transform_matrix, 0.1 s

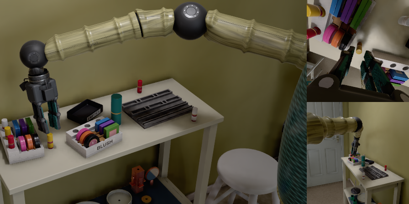R 871 234 92, -23 7 -97, -29 -96 0, 28. Base. Camera -4 1143 953, 41 -75 -52, -85 -52 6
matrix: 0.927 -0.294 -0.234 0.871 -0.286 -0.956 0.069 0.234 -0.244 0.003 -0.970 0.092; gripper: 0.028
base: 0.000 0.000 0.000

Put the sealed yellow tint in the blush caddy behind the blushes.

matrix: 0.918 -0.377 -0.124 0.870 -0.374 -0.926 0.051 0.234 -0.135 -0.001 -0.991 0.088
